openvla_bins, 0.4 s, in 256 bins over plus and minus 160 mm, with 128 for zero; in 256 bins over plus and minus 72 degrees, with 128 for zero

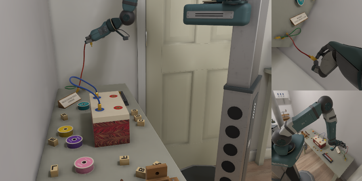R -238 -255 1256, -62 15 77, -66 43 -62, 0, tips 17 36 106, 19 57 108, 7 45 63. Base. Camera 1241, -2 -95 -32

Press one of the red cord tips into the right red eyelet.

107 125 122 128 127 129 0 128 128 128 128 128 128 128 128 128 128 128 128
